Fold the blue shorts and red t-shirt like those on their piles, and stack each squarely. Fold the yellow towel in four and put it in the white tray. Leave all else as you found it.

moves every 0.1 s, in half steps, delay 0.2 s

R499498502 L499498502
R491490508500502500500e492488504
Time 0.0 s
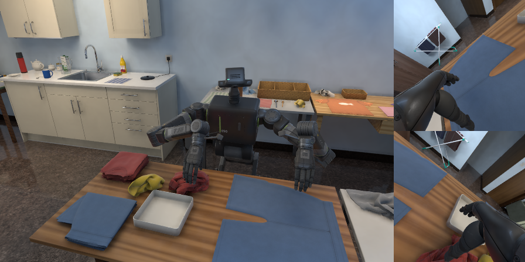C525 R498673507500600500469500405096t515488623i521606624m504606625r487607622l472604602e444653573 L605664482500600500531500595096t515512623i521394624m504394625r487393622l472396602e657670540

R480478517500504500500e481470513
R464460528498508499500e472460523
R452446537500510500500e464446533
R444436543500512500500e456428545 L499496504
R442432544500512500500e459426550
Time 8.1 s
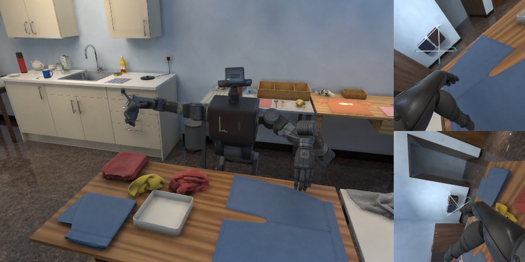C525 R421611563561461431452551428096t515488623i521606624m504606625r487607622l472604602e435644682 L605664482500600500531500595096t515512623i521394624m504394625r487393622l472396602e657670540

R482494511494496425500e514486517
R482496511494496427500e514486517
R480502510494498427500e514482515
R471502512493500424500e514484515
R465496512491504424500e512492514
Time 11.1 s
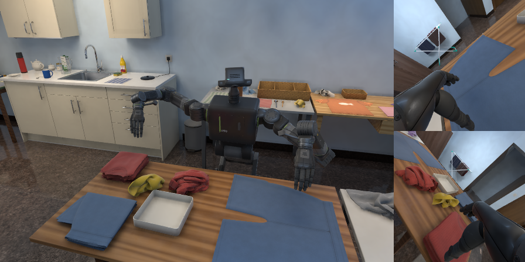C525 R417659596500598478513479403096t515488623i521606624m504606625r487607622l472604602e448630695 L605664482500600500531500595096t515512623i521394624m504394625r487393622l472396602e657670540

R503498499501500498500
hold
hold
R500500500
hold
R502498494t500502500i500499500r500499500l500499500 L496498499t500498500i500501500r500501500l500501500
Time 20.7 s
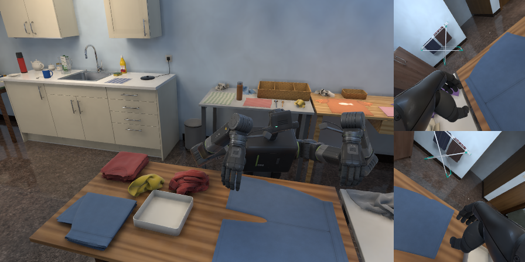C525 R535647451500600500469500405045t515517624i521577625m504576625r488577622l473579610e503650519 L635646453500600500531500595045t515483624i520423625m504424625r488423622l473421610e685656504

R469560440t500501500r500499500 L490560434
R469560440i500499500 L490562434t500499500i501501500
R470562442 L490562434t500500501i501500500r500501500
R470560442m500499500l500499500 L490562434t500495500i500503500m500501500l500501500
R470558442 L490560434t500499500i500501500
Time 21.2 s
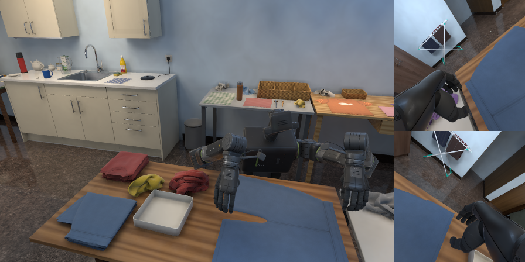C525 R527662435500600501469501405044t515518624i521576625m504576625r488577622l473579610e503657516 L632662436500600501531499595044t515483624i521424625m504424625r488423622l473421610e683662502

R470560442 L491562434
R471562445 L490564438
R475566448 L491568443
R477570453498498499500 L492570447
R480574458498496499500 L494574454498498499500
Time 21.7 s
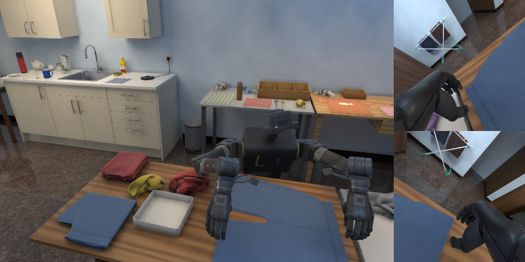C525 R519678421500600501469501405043t515518624i521576625m504576625r488576622l473578610e507664512 L629678419500600501531499595042t515481624i521425625m504424625r488424622l473422610e675668498

R482574463497496501500 L493576462
R488564471497496501500 L495564471498498499500
R493546481 L495546482
R496522492 L499522491
R500506500500500500500 L503508499500498500500
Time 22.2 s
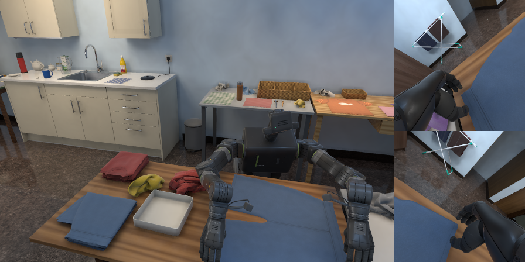C525 R515696410500600500472500404043t515518624i521576625m504576625r488576622l473578610e511671509 L627696409500600500530500595042t515482624i521425625m504424625r488424622l473422610e669675497

R501498504
L501498504
Le498496499
Re507494498
hold
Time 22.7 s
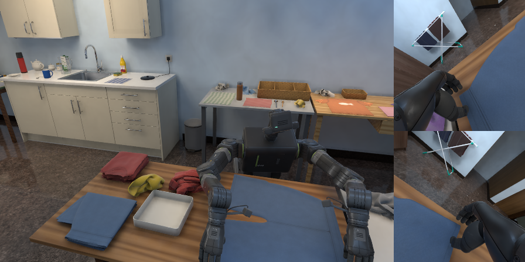C525 R514698410500600500473500404043t515518624i521576625m504576625r488576622l473578610e511672509 L627698408500600500529500596042t515482624i521425625m504424625r488424622l473422610e669675496

hold
hold
R501500503
hold
R503502505 L501502504
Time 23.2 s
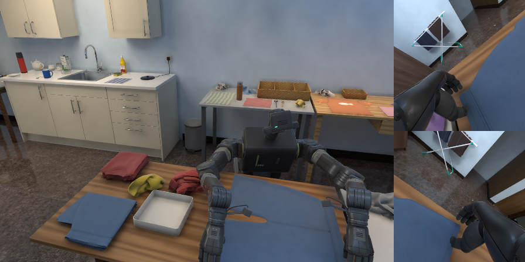C525 R514698410500600500472500404043t515518624i521576625m504576625r488576622l473578610e511671509 L627698408500600500529500596042t515482624i521425625m504424625r488424622l473422610e669674497

R502508507 L502508507
R502520507 L502520507
R502522507 L502524507
R504522508 L502522507
R502516507 L503516505
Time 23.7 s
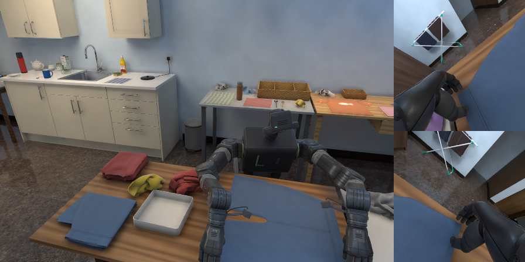C525 R515701410500600500472500404043t515518624i521576625m504576625r488576622l473578610e509673510 L627701408500600500529500596042t515482624i521425625m504424625r488424622l473422610e671677497

R501512504 L501512504
R501508503 L501508503
R501506503 L501506503
R501504503 L501504503
hold
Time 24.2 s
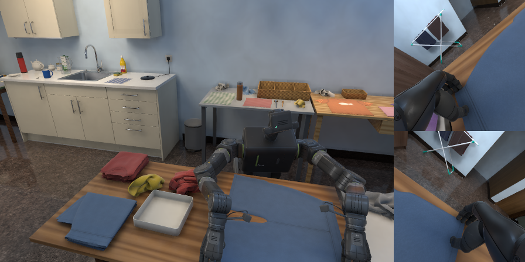C525 R515705410500600500472500404043t515518624i521576625m504575625r488576622l473578610e508675510 L627705409500600500529500596042t515482624i521425625m504424625r488424622l473422610e672679497

hold
Rt500502500i500497500m500498500r500497500l500499500 Lt500498500i500502500m500502500r500503500l500501500
Rt500505500m500499500r500494500l500494500 L501504503t500493499i500504499r500506500l500506500
Rt501515498i499492499m500496500 Lt501485497i500508498m500504499
R501502503t502524494i499488497m500494498r500495500l500495500 Lt502479496i499510498m500505499r500505500l500506500
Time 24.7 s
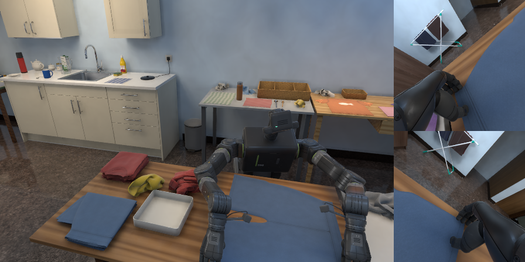C525 R515705411500600500472500404041t515518624i521574625m504574625r488574622l472577610e508676510 L627705409500600500529500596040t515481624i521426625m504426625r488426622l473423610e672679497

Rt502524493i499488497m500492498r500496500l500496500 Lt502480495i499510498m500505498
R501502503t501515496i500492498m500493499r500495500l500495500 Lt501485496i500508499m500505499r500504500l500504500
Rt500501501i500498501m500497501r500495500l500495500 Lt500495499m500504500r500504500l500504500
Rt499493503i500501501r500496500l500496500 Lt499503502i500501501m500502501r500504500l500504500
Rt499492503i500501501m500499501r500496500l500496500 Lt499506503i500499501m500501501r500504500l500504500
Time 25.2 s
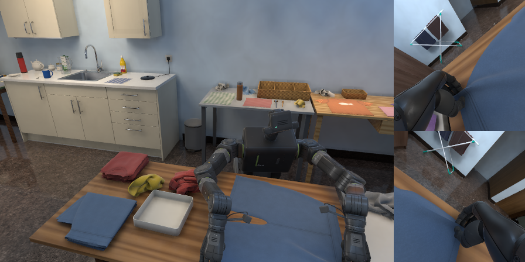C525 R515705410500600500473500404007t517542619i521562623m504566623r488566622l472568610e508676510 L627705409500600500529499596010t517460620i521438623m504433624r488433622l472431610e672680497

Ri500501501l500496500 Lt499506502r500503500
Rt499494502i500502501m500500501r499500500l500499500 Lt499506502i500498501r500501500l500501500
Rt499492502i500505501m500503501r500504500l500504500 Lt499509502i500496501m500498500r500496500l500496500
Rt499490502i500507501m500504501r500507500l500507500 Lt499511502i500494501r500494500l500494500
Rt499491502l500506499 Lt499511502m500498501r500494500
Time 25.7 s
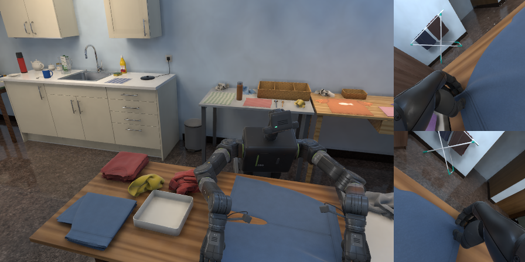C525 R515705410500600500473500404017t516533623i520563624m504565624r487564622l472565610e508676510 L627705409500600500529500596016t516466622i521436624m504433625r488436622l472434610e672680497

Rt499492502i501505501m500504501 Lt499510502i500495501
Rt499497501i501502501m500501501r500499500l500499500 Lt500504501i500500501m500501500r500501500l500501500
Rt500503500i500498500m500499500r500494500l500495500 L501504503t500498500i500502500m500501500r500506500l500505500
Rt500508498i500495499m500497499 Lt501491498i500506498m500502499
Rt501509498i500495499l500496500 Lt501487497i500507498m500503499
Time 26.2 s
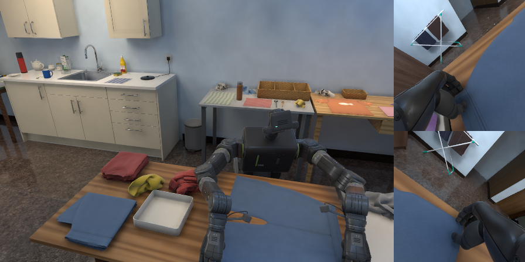C525 R515705410500600500472500404026t515528624i521569626m504568625r488567622l472569609e508676510 L627705409500600500529500596026t515473624i521431626m504432625r488433622l472431610e672679497

Rt501509498i500495499m500497500r500498500 Lt501486497i500507498
Rt501512496i500493498m500497499 Lt502482494i500509498m500505499l500501499
Rt501516494i499490497m500495499r500499500l500499500 Lt502480492i499511497m500506498r500501500l500502499
Rt502519492i499489496m500494498r500498500l500498500 Lt502481491i499512496m500507498r500502500l500503500
Rt501513495 Lt502485494i499511497r500503500l500503500
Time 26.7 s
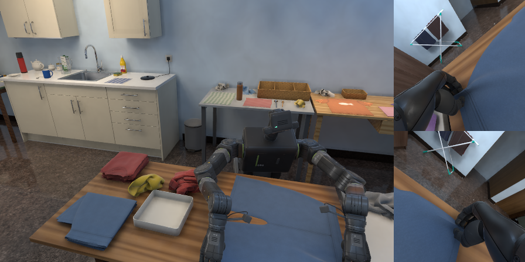C525 R515705410500600500473500404004t516543620i521560623m504563623r488563622l472565609e508676510 L627705409500600500529499596004t516457620i521439624m504437624r488437622l472435609e672680497

Rt501511496i500492498r500498500l501498500 Lt501489495i500509497m500504499r500503500
Rt502515493i500489497m500495499r500498500l501498500 Lt502485494i500512497m500505499r500503500l500502500
Rr500498500l500498500 Lt502486494i500511497l500502500
Rt503521489i499485494m500493498r500498500l500497500 Lt503479490i499516495m500508498r500502500
Rt503521490i499485495m500493498r500498500 Lt503478489r500502500l500502500
Rt503522488i499484494m500493498 Lt503476487i499517493m500509497
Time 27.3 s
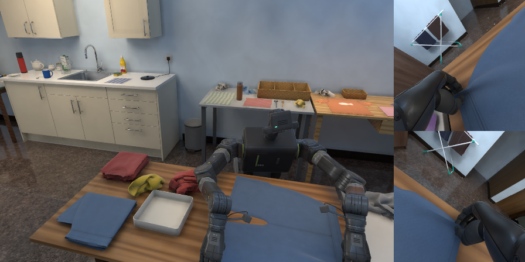C525 R515705411500600500473500404000t516545620i520560624m504560624r488559622l472560609e508676510 L627705409500600500529500596002t516457621i521440625m504439624r488441622l472439609e672680497

Rt503523487i500483493m500492497r500498500l500499500 L501502503500500500500t503474486i499518493r500502500l500502500
Rt504524487i500482493m501491497r500498500l500498500 Li499519493m501509496
hold
Lm501510496r500501500l501501500
Rt503525487i499481493r500499500l500499500 Lt503473485i499520492
Lr500501500l500501500
Rt503525486m500491496r500499500 Ll500501500
Rt503526486i500480492m500490496r500499500l500499500 Lr500501500
R501500504i500479492 Lm500510496l500501500
R502490507r500499500 L501496504
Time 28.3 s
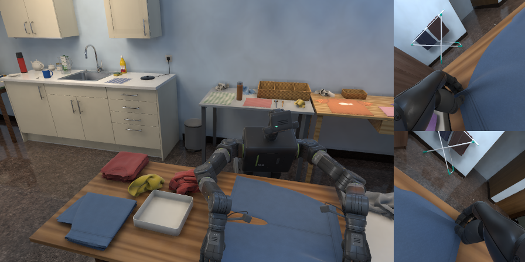C525 R515705411500600500473500404000t516545621i521560625m504559625r488555622l472557609e508676510 L627705409500600500529500596001t517456621i523440625m505440625r488445622l472443609e673680497

R503476509m500490496l500499500 L502488507
R505454516t502527485r500499500 L503478509
R507436523m500489496r500499500l500499500 L504466514t503472485m500510496
R509432530m501490496 L503462516
R508438534i495479491r500499500l500499500 L505464518i497521492r500501500
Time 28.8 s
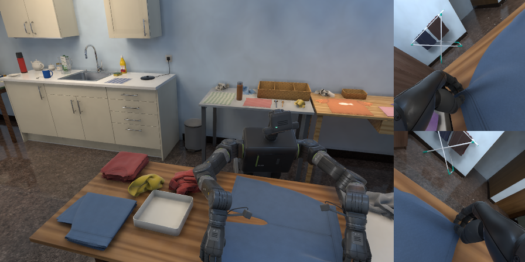C525 R515698413500600500472500404000t519546621i525560626m503557624r488554622l472556609e506673511 L628702410500600500529500596001t517456621i523440625m504441625r488445622l472444609e673678497

R509444537498500499500i495478491m501492496r500499500l500499500e481478513 L505470518497500501500m501511495l500501500
R511444539497500501500t502527485 L506472521
R513446544497500501500 L507472523497500501500t503472484i499522491
R515446547r500499500 L509472526r500501500
R514450548498500499500i502476491l500499500 L509474526497500501500
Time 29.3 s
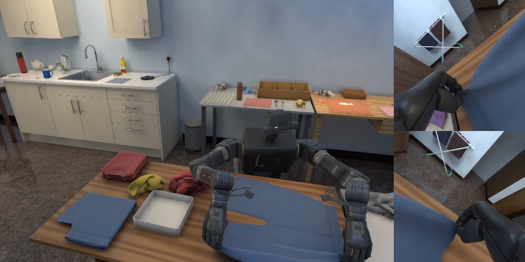C525 R518684422499600498472498404000t518547621i517561626m503554624r488553622l472554609e501668515 L629694414500600498529502596001t517456622i521439626m505441625r488446622l472444609e677677498

R514450548497500501500 L507476525
R516452549m501493497 L509476526497500501500
R515454551497500501500t501525485i504476490m501493497r500499500 L508476528497500501500e522492509
R517458554 L509476530497500501500
R515460557497500501500t499526485i501475490 L509478532496500501500
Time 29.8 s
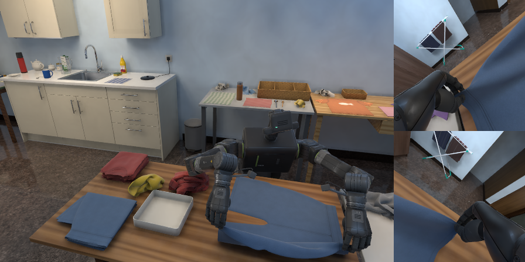C525 R521672433498600496472496404000t521548621i519561626m504552623r488552622l472554609e496664519 L630689420499600496529504596001t518456622i524440626m505441625r488447622l472445609e683676500

R517466558497500501500t494527484r500499500l500499500 L510482535
R517472560497500501500 L510486535497500501500
R518474562496500499500e479494521 L511484537497500501500
R517476564496500499500e478492522 L511486537496502501500
R519476565497500501500 L513486540496502501500
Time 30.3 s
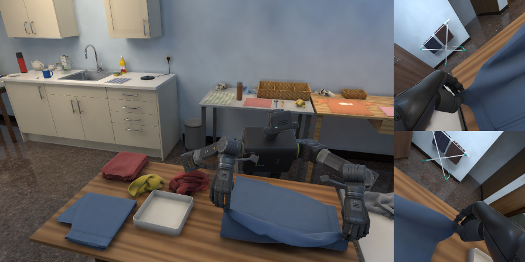C525 R525664448498600492472492404000t525548621i524562627m505546620r488550622l472553609e490662524 L633684428498600493529507596001t518456622i524440626m505441625r488447622l472445609e690676503

R519478565497498501500 L513488540497500501500
R519478565497498501500e481482526 L513488540497500501500
R517478564496500501500e478468535 L511488539497500501500
R519478565e482460538 L511486539495500503500e513502506
R519480565497500501500e484462537 L511488539e525504514
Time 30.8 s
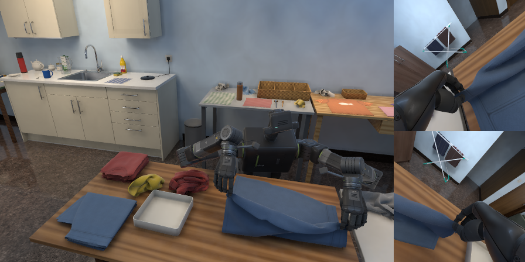C525 R530659463497599489473488404000t525548621i524562627m505546620r488550622l472553609e485658531 L635681437497599489529511595001t518456622i524440626m505441625r488447622l472445609e698677507

R515484553e489472528 L511492531497500501500
R511486537498500499500e493480521 L507492523
R506490521e497490510 L504494514
R501498509500500500500e499498502 L502500507500500500500
hold
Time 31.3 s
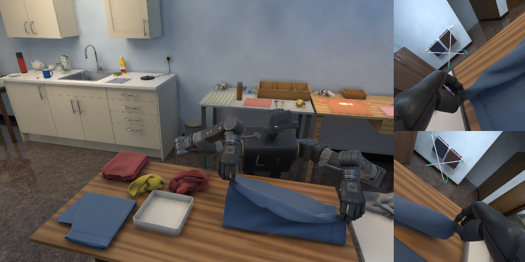C525 R533656475496599486473486405000t525548621i524562627m505546620r488550622l472553609e482652538 L637680444496599487529513595001t518456622i524440626m505441625r488447622l472445609e702677510

R501498503
hold
hold
hold
hold
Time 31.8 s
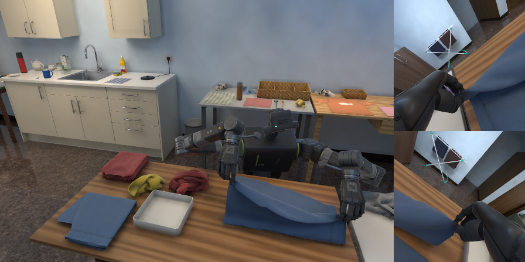C525 R533656475496599487473486405000t525548621i524562627m505546620r488550622l472553609e482651538 L638680444496599487529514595001t518456622i524440626m505441625r488447622l472445609e703677510

hold
hold
hold
hold
hold
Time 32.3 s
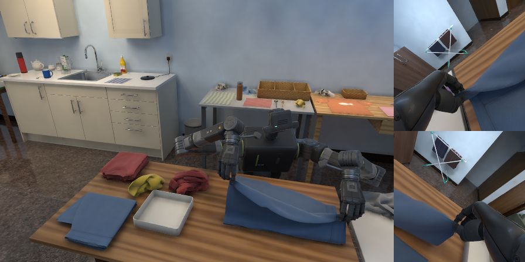C525 R533656475496599487473486405000t525548621i524562627m505546620r488550622l472553609e482651538 L637680444496599487529514595001t518456622i524440626m505441625r488447622l472445609e703677510

hold
hold
hold
hold
hold
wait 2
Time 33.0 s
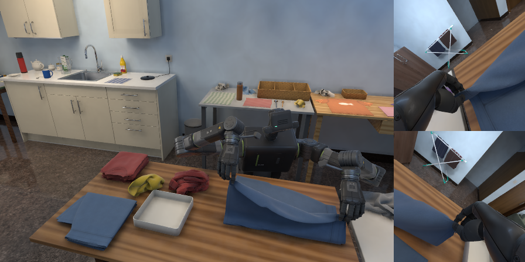C525 R533656475496599487473486405000t525548621i524562627m505546620r488550622l472553609e482651538 L637680444496599487529514595001t518456622i524440626m505441625r488447622l472445609e703677510

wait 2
R501498503 L500500500
R501500503
Re498492506 Le499498504
R500500500e496486511 L501500503e499490510
Re495478515 Le501484515
Re495478515 L501502503e503480518
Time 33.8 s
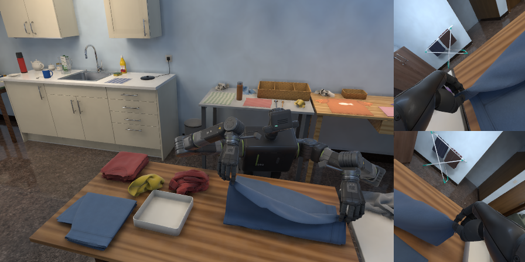C525 R533656474496599487473486405000t525548621i524562627m505546620r488550622l472553609e482650540 L637680444496599487529514595001t518456622i524440626m505441625r488447622l472445609e703676511

Re495476515 Le502476520
Re495472517 Le501472523
R499500502e496468520 Le500470525
Re496466520 Le498470525
Re498464520 Le498468525
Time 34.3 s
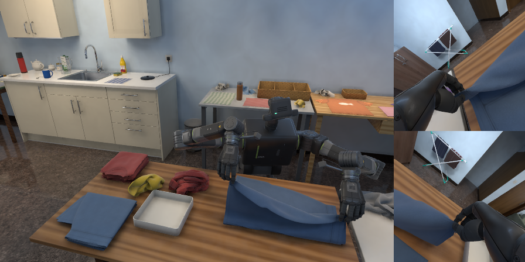C525 R533656474496599487473486405000t525548621i524562627m505546620r488550622l472553609e480643544 L637680444496599487529514595001t518456622i524440626m505441625r488447622l472445609e704669517

Re498464518 Le497468524
Re498464518 Le497466522
R501498503e499466516 L501498503e498468520
Re500468515 Le496470518
R501496503e501470511 L501496503e495472517
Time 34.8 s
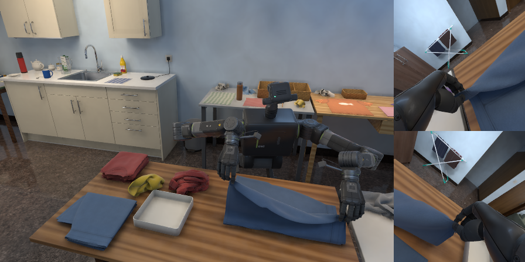C525 R533656475496599487473486405000t525548621i524562627m505546620r488550622l472553609e480633550 L637680444496599487529514595001t518456622i524440626m505441625r488447622l472445609e703661522

Re501474511 Le495476515
R501496503e501478509 L499496502e496480511
R499496502e503484505 Le496484507
R501494503e504488501 L499494502
R501494503e499492504
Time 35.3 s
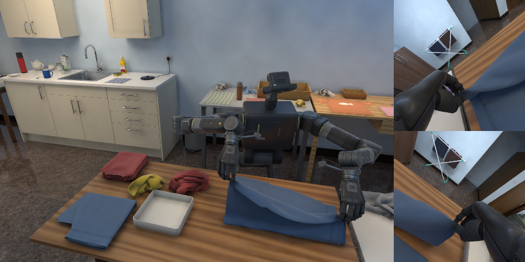C525 R533656475496599487473486405000t525548621i524562627m505546620r488550622l472553609e480627552 L637680444496599487529514595001t518456622i524440626m505441625r488447622l472445609e702655526

Re503496499
L501498503
hold
hold
hold
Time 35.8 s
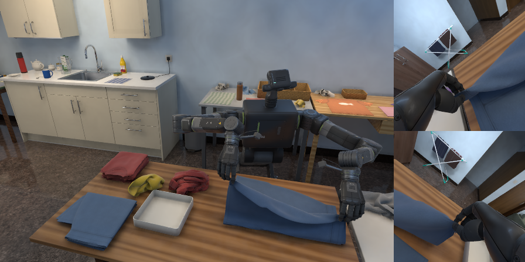C525 R533656475496599487473486405000t525548621i524562627m505546620r488550622l472553609e480626553 L637680444496599487529514595001t518456622i524440626m505441625r488447622l472445609e702654526

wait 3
R500496500 L502496501 B499501500
R501496496 L503496499 B498501498
R502496492500498500500 L503496499 B497502497
R503496490 L503496497500498500500 B496503496
R502498486500498500500 L506496495 B495504495
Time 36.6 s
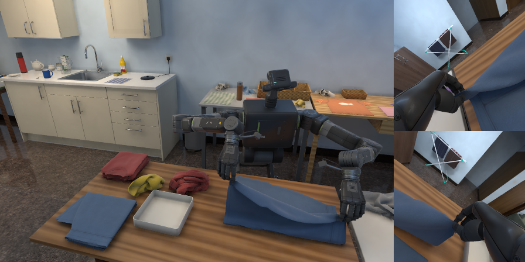C525 R533656475496599487473486405000t525548621i524562627m505546620r488550622l472553609e480626553 L637680444496599487529514595001t518456622i524440626m505441625r488447622l472445609e702654526

R505496483 L509498492500496500500 B494504494
R504496480500496500500 L507496492 B493505493
R505496478 L507496490498496499500 B492506492
R503498476498496499500 L508496488 B491507491
R507496473497496501500 L511498487500496500500 B490507490
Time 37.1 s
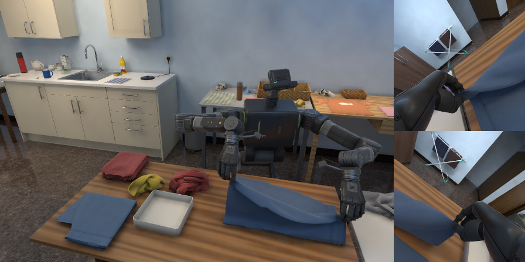C525 R533656474496599487473487405000t525548621i524561627m505546620r488550622l472553609e484626557 L637680444496599487529514595001t518456622i524440626m505441625r488447622l472445609e702654527

R505496470499496502500 L511498487500496500500 B489508489
R506496466500494500500 L511496485500494500500 B488508489
R506498466498494499500 L513496485499494502500 B488509489
R507498464498494499500 L512496483499494502500 B488509488
R506498462500494500500 L512496483498494499500 B487509487
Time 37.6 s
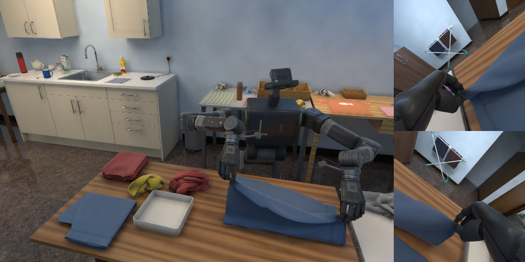C525 R534656474496599487473486405000t525548621i524561627m505546620r488550622l472553609e489627562 L638680444496599487528514595001t518456622i524440626m505441625r488447622l472445609e702653528

R506496460500494500500e522494476 L512498481498494499500 B486510486
R506496462 L512496483500494500500 B486510486
R508494463498494499500 L514496481500494500500 B486510486
R507498458498494499500 L514498481500494500500 B486510487
R505498458498494499500 L512498481500494500500 B486510486
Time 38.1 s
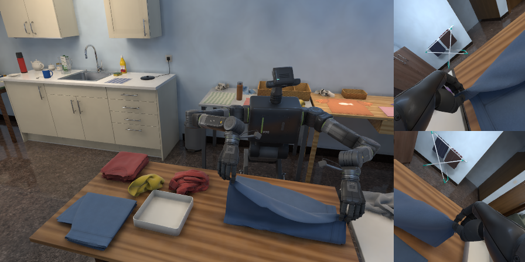C525 R534656474496599487473487405000t525548621i524561627m505546620r488550622l472553609e497626569 L638680444496599487528514595001t518456622i524440626m505441625r488447622l472445609e701653529

R509496459499494502500 L512496481498494499500 B486510486
R506498460500494500500 L512496481498494499500 B486510486
R508496463498494499500 L514496483500494500500 B486510487
R507496464498494499500 L514498483500494500500 B487510487
R507496464 L510498482500494500500 B487510487
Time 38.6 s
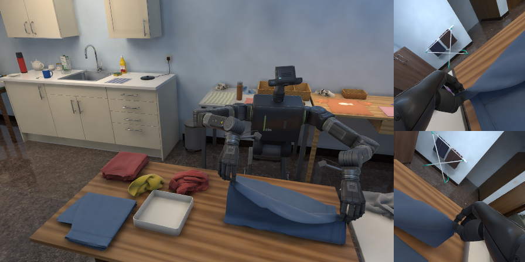C525 R534656474497599487473487405000t525548621i524561627m505546620r488550622l472553609e507627574 L638680444496599487528514595001t518456622i524440626m505441625r488447622l472445609e700652530

R505498464499496502500 L510496482 B488509488
R505498466499494502500 L511496485500496500500 B488508488
R504496468 L511496487498494499500 B489508489
R505496472498496499500 L508498488 B490508490
R506496475498496499500e526496479 L510496488500496500500 B491507491
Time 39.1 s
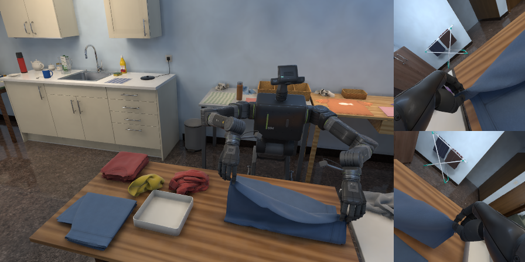C525 R533656474496599487473487405000t525548621i524561627m505546620r488550622l472553609e518627578 L638680444496599487528514595001t518456622i524440626m505441625r488447622l472445609e699651531

R503498476 L508498488500496500500 B491506491
R502496480500498500500 L505496491 B492505492
R503496484498496499500 L504496493500498500500 B493505493
R502498486 L506496495500498500500 B494504495
R502498488 L506498495500498500500 B495504496
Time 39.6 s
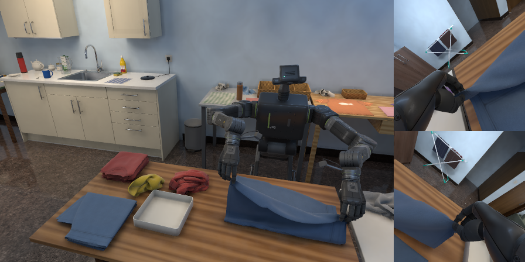C525 R534656474496599487473486405000t525548621i524561627m505546620r488550622l472553609e525627580 L638680444496599487529514595001t518456622i524440626m505441625r488447622l472445609e699651532

R503496490 L505496497 B497503497
R502498494500500500500 L503498499500498500500 B498502497
L500498500
hold
hold
